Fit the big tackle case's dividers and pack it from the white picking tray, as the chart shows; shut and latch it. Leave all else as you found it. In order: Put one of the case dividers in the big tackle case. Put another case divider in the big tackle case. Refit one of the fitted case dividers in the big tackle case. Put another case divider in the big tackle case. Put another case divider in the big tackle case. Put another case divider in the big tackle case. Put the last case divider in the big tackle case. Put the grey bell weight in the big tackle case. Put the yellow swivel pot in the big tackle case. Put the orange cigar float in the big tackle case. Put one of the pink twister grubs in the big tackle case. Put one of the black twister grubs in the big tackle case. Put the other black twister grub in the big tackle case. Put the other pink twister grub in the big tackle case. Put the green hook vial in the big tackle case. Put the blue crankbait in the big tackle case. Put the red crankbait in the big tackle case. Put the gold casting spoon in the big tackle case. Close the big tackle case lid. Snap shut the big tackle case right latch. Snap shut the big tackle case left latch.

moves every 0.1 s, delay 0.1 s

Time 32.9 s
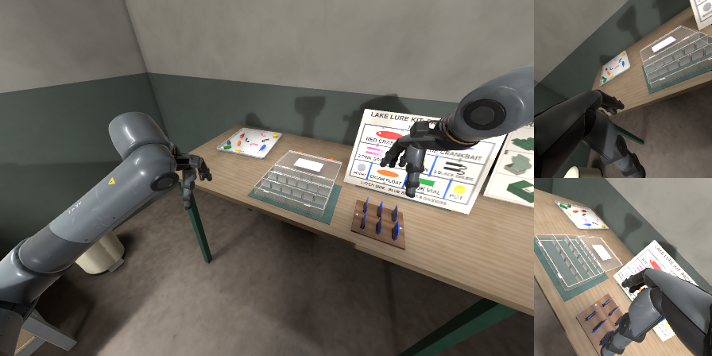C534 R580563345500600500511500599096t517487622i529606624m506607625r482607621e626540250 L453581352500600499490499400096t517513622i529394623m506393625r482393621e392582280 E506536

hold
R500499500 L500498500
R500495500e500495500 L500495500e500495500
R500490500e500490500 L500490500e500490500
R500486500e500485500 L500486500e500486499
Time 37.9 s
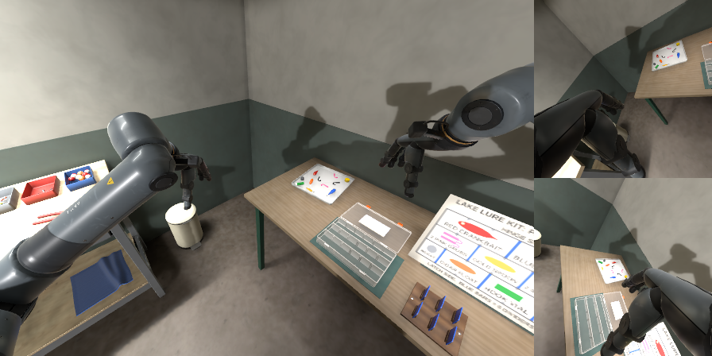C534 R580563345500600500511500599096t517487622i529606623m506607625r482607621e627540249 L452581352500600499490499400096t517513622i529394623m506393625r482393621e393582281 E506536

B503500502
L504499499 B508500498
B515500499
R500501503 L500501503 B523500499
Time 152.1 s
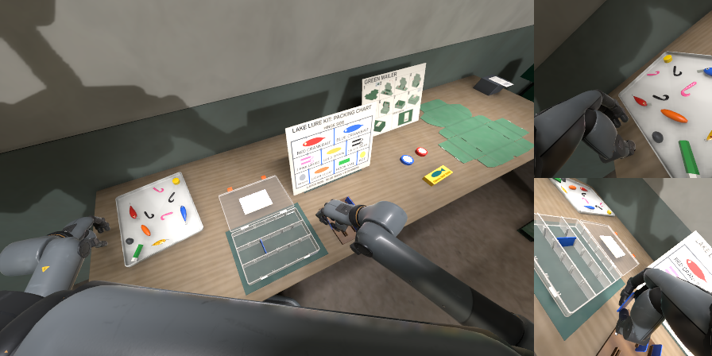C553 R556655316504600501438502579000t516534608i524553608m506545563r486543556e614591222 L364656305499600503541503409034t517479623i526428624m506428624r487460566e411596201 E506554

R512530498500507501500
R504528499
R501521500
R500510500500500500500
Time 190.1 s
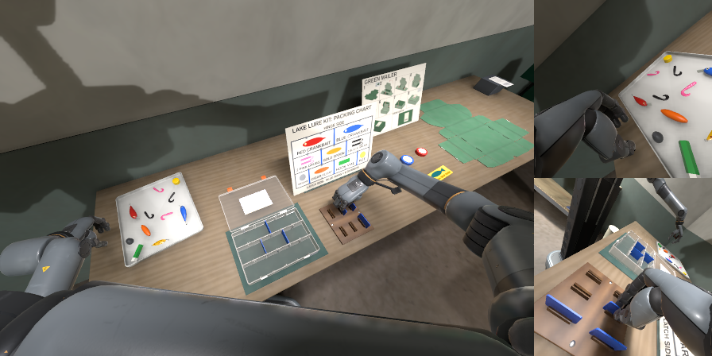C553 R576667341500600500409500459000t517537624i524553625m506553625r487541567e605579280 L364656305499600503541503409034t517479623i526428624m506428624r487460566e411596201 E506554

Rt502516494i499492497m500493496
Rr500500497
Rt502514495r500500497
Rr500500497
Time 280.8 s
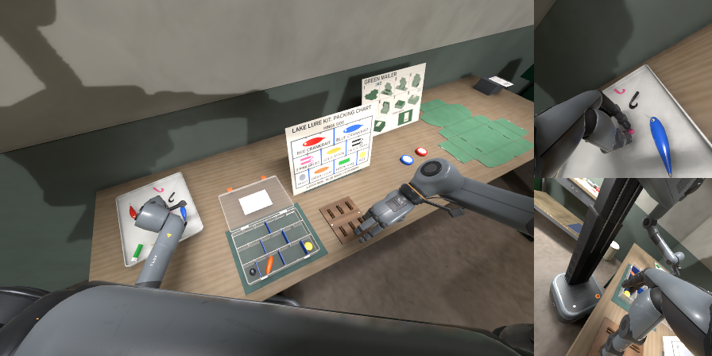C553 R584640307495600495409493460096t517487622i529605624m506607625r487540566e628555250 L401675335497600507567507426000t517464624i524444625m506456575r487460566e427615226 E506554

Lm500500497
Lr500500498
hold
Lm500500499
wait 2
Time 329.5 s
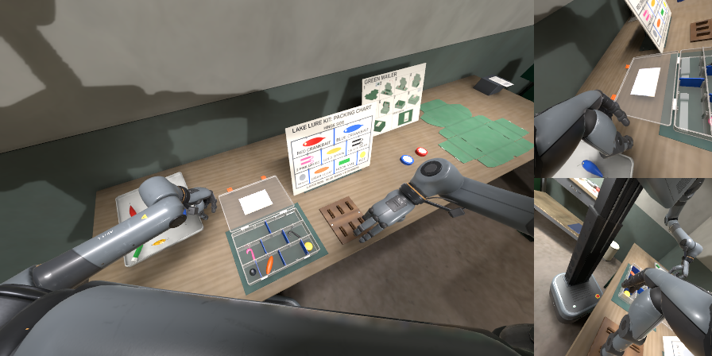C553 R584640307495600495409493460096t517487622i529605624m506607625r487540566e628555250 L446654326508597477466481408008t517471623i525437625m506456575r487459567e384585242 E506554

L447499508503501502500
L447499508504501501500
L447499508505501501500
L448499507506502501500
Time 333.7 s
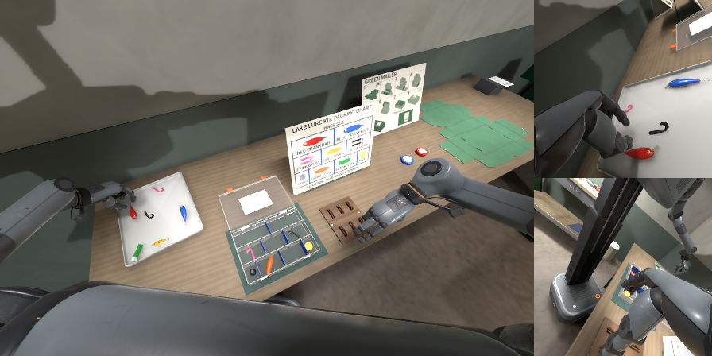C553 R584640307495600495409493460096t517487622i529605624m506607625r487540566e628554250 L369660338505600505460507409007t517471623i525437625m506456575r487459567e379575239 E506554

L518522495500501500500t500499500
L514523496
L507522498e506511502
L503518499e504509505
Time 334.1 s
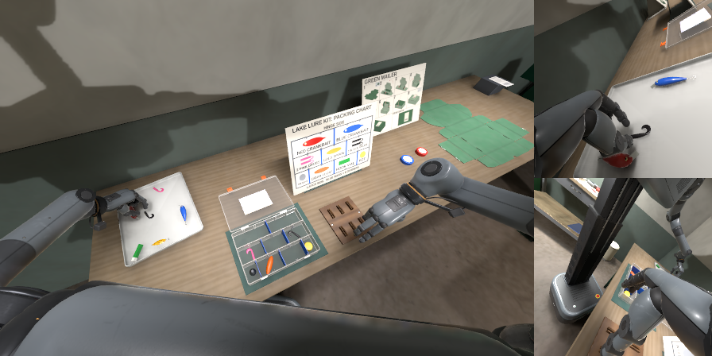C553 R584640307495600495409493459096t517487622i529605624m506607625r487540566e628554250 L376669336505600505458507409005t517469623i525438625m506456575r487459567e381580238 E506554

L501513500
hold
hold
L500503500
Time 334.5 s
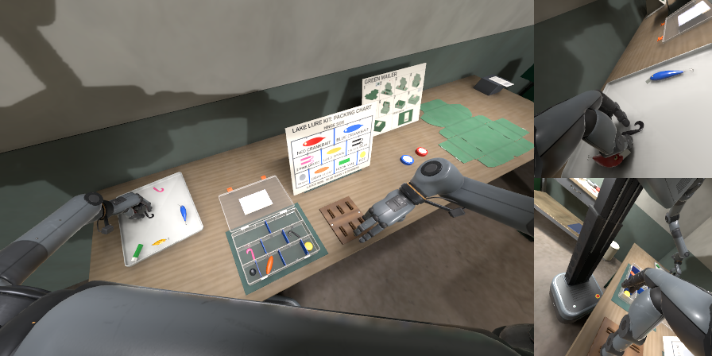C553 R584640307495600495409493460096t517487622i529605624m506607625r487540566e628554250 L377674336505600505458507409005t517469623i525438625m506456575r487459567e382582240 E506554

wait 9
Lt500501501
hold
hold
L500503499
hold
Lt501501500
L500502500
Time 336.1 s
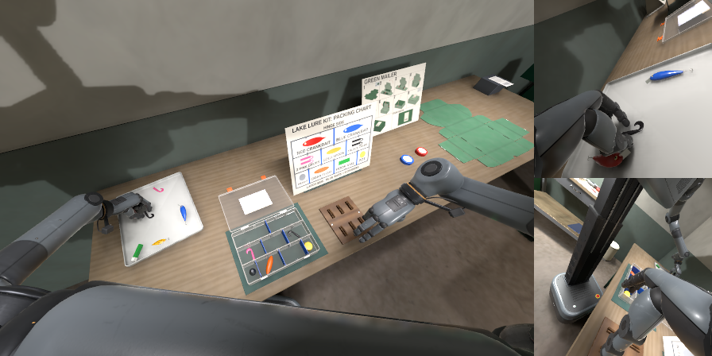C553 R584640307495600495409493460096t517487622i529605624m506607625r487540566e627554250 L377674336505600505458506409005t517469624i525438625m506456575r487459567e382582240 E506554

L500501500t500495500i499505500
Li499506500
Lt500497499i500503499
Lt500495499i499505499m500500498r500500498
L500500500t500497500i500501500m500499500r500501500
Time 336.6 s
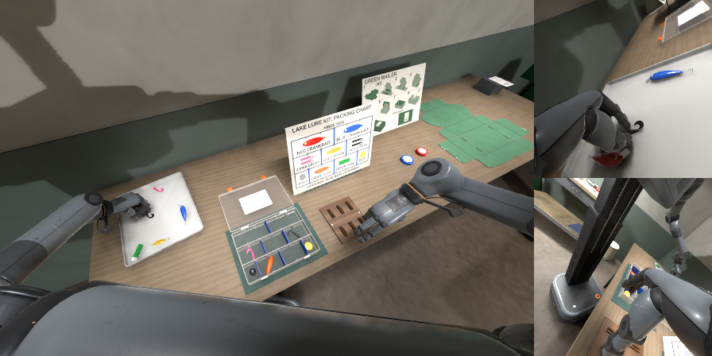C553 R584640307495600495409493460096t517487622i529605624m506607625r487540566e628554250 L377674336505600505458506409000t517465624i524443625m506456575r487459567e382582240 E506554

Lm500500501r500500501
Lt500499500i500502500m500500501r500500501
Lt500498499i499504499m500500498r500500499
Lm500500497r500500498
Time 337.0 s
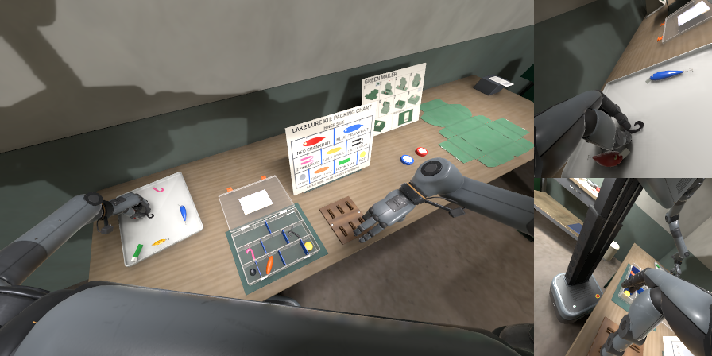C553 R584640307495600495409493460096t517487622i529605624m506607625r487540566e628554250 L377674335505600505458506409000t517463624i524445625m506456575r487460567e382582240 E506554

Li500502499r500500498
hold
hold
Lt501499500
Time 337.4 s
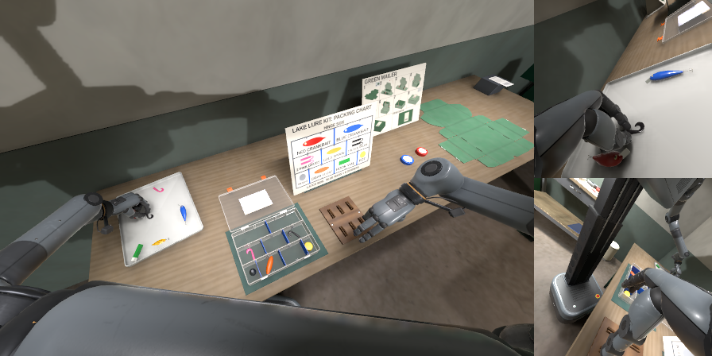C553 R584640307495600495409493460096t517487622i529605624m506607625r487540566e628554250 L377674335505600505458507409000t516463623i524445625m506456572r487460565e382582240 E506554

Lm500500501
Lr500500501
Lt500499500i500501500
hold
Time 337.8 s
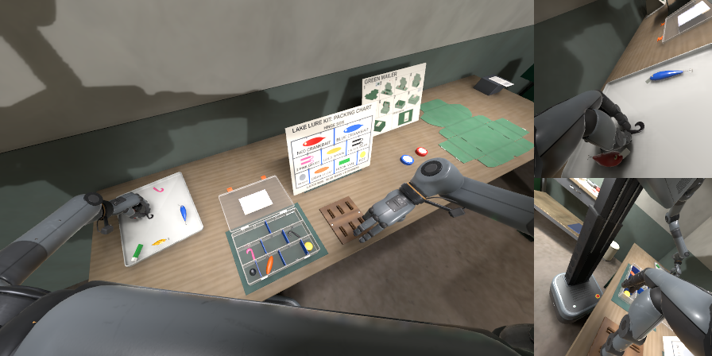C553 R584640307495600495409493460096t517487622i529605624m506607625r487540566e628554250 L377674335505600505458507409000t517463624i524445625m506456573r487460565e382582240 E506554

hold
hold
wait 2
L500496500
L500490500
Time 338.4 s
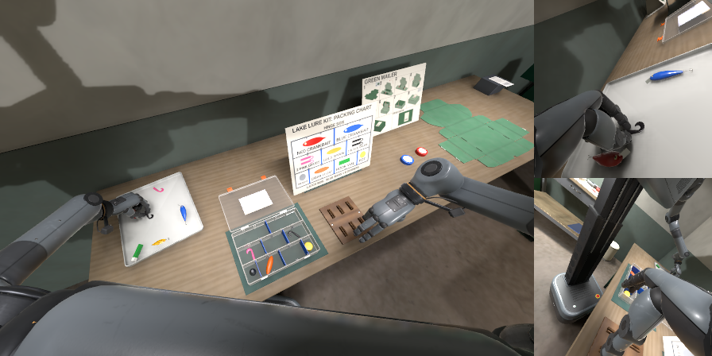C553 R584640307495600495409493460096t517487622i529605624m506607625r487540566e628554250 L377674335505600505458507409000t517463624i524445625m506456573r487460565e382582240 E506554

L500481500
L502474498
L511466498500501500500
L522464496e489467489
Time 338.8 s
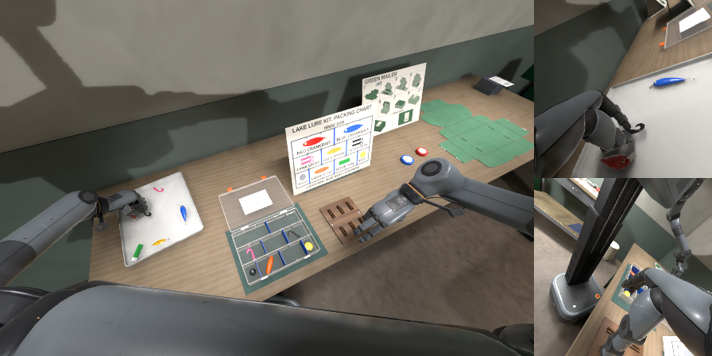C553 R584640307495600495409493460096t517487622i529605624m506607625r487540566e628554250 L377667335505600505458507409000t517463624i524445625m506456573r487460565e380577237 E506554

L537474495500501500500e491470492
L549487493500502500500e494478496
L555496493500502499500e498491496
L555499493500502499500e503508492
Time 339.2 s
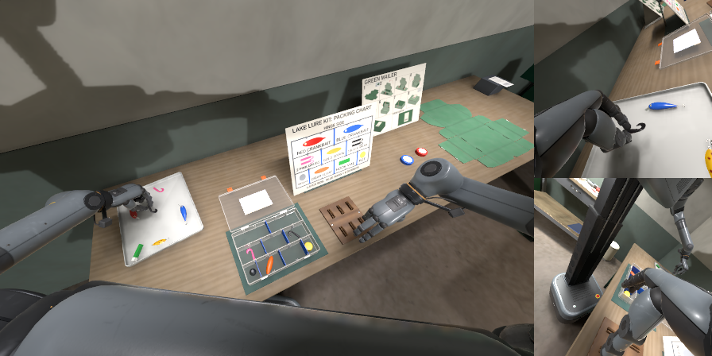C553 R584640307495600495409493459096t517487622i529605624m506607625r487540566e628555250 L392656334505600505456506410000t517463624i524445625m506456573r487460565e376565234 E506554

L556500493e510526486
L556499492500502500500e515535484
L555498493501502500500
L554499493
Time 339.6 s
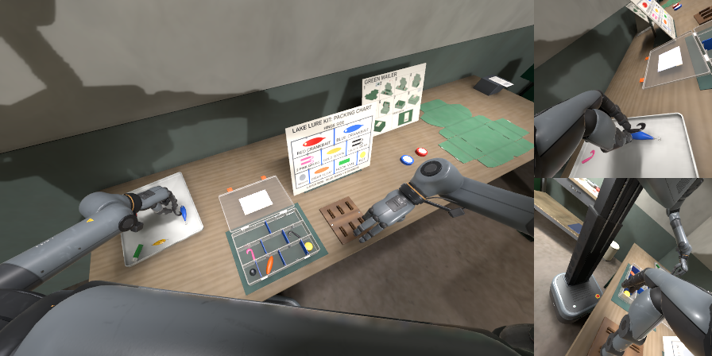C553 R585640307495600495409494460096t517487622i529605624m506607625r487540566e628555250 L416656330505600504454506412000t517463624i524445625m506456573r487460565e380574229 E506554

L555499494500501500500
L555499494500502500500
L555499493
L555500492500502500500
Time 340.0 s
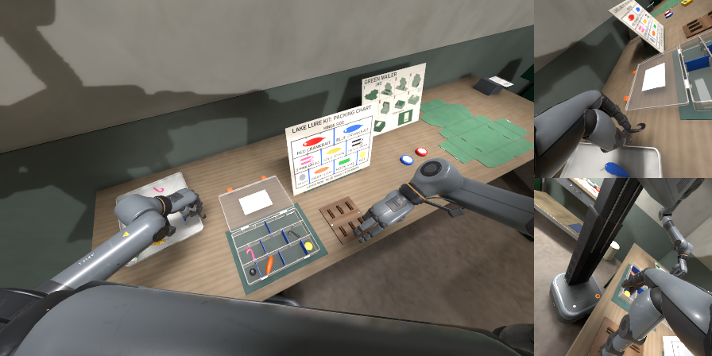C553 R584641307495600495409494459096t517487622i529605624m506607625r487540566e628555250 L439655328505600505452507413000t517463624i524446625m506456573r487460565e389589226 E506554

L555499493
L554499493500502499500
L554499493500502499500
L555500493500502500500
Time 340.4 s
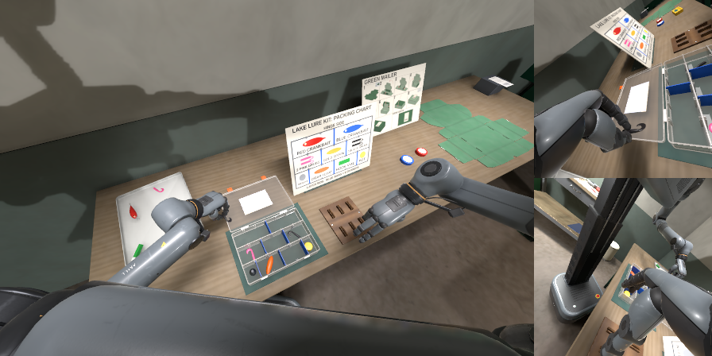C553 R584641307495600495409494459096t517487622i529605624m506607625r487540566e628555250 L463655325506600504450507414000t517463624i524446625m506456573r487460565e400602227 E506554

L555500493500502500500
L554500493
L555499493500502499500
L555499493500502499500
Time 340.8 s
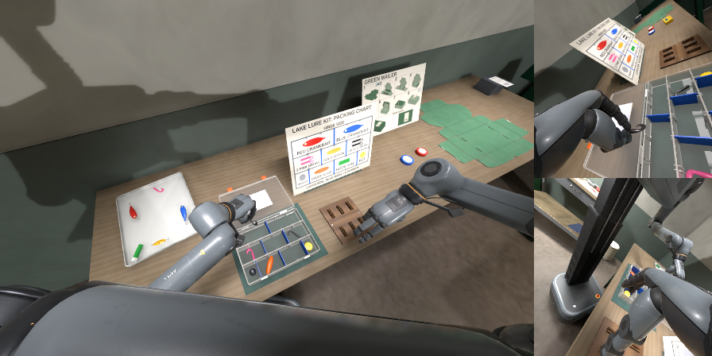C553 R584641307495600495409494459096t517487622i529605624m506607625r487540566e628555250 L487655322506600504448507415000t517463624i524446625m506456573r487460565e415612231 E506554

L554500493500502500500
L553500493
L549500494500502500500
L543501494e524506514
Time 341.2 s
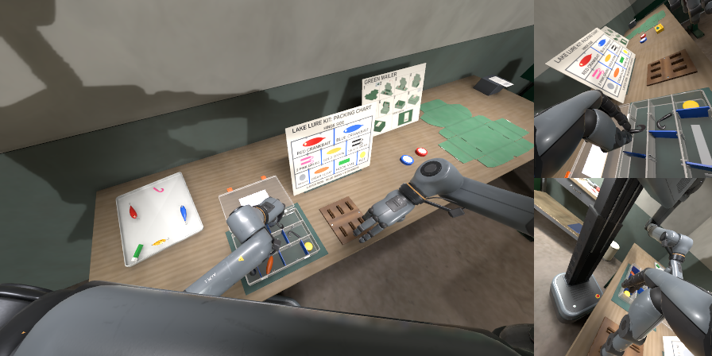C553 R584641307495600495409494459096t517487622i529605624m506607625r487540566e628555250 L511655319506600504445506416000t517463624i524446625m506456573r487460565e430618236 E506554

L533506495e511504518
L523510497e503502519
L512511498e497500514
L504510499e494499509
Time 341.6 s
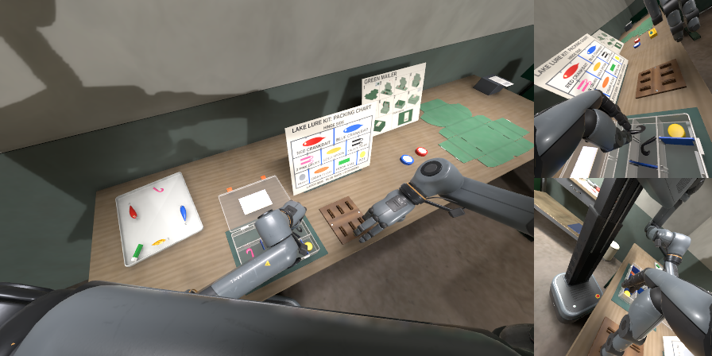C553 R584640307495600495409493460096t517487622i529605624m506607625r487540566e627554250 L526657317505600504444506417000t517463624i524446625m506456573r487460565e437620243 E506554

L500509500
L499506500
L499503500
hold
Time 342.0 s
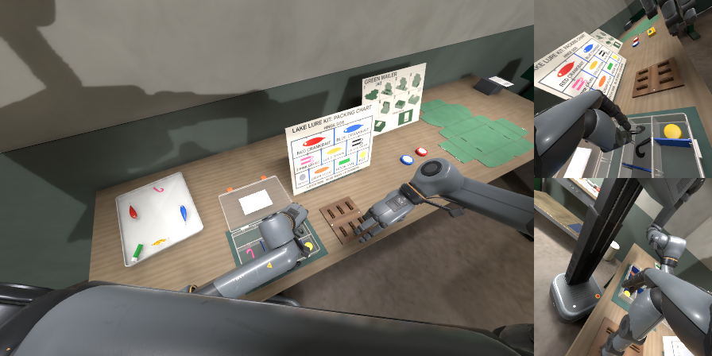C553 R584640307495600495409493460096t517487622i529605624m506607625r487540566e628554250 L527661317506600504444506417000t517463624i524446625m506456573r487460565e436620245 E506554

hold
L500500500
hold
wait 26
L500507500
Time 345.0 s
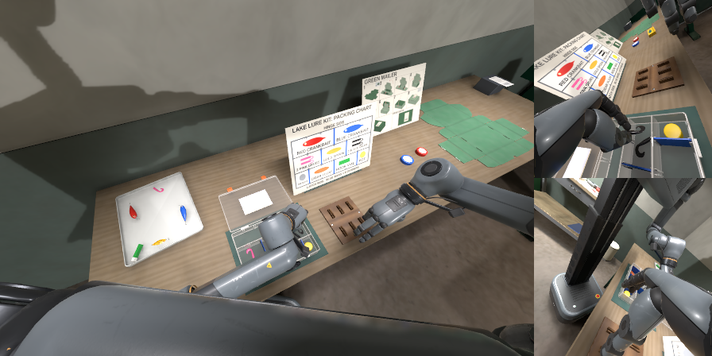C553 R584640307495600495409493460096t517487622i529605624m506607625r487540566e628554250 L527661317506600504444507417000t517463624i524446625m506456573r487460565e436619245 E506554

L500515500
L500519499
L500518499
L500516499
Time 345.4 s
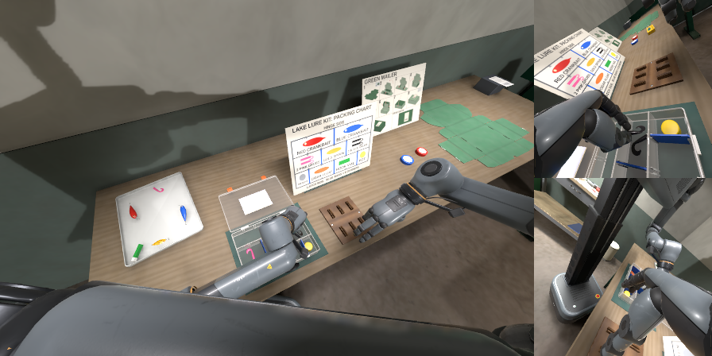C553 R584640307495600495409493460096t517487622i529605624m506607625r487540566e628554250 L527666317506600504444506417000t517463624i524446625m506456573r487460565e436620245 E506554

L500512500m500500501
L500508500t500501500i500499500
L500505500t500503500i500496500m500500501r500500501
Lt500505500i500494500m500500501
